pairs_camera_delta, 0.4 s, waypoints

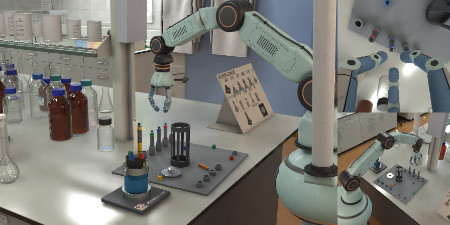R -23 -18 1739, 0 97 26, -49 22 -84, 25, tips 0 -20 147, 17 11 147, -18 10 147. Base. Camera 1446, 1 -96 -27

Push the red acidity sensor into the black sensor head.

position x=+9 y=+39 z=+66 rotation rx=+0.5 ry=-1.0 rz=-0.1 grip=-1 index index_x=+0 index_y=+0 index_z=+0 middle middle_x=+0 middle_y=+0 middle_z=+0 | base forward=+0 left=+0 turn_left=+0.0
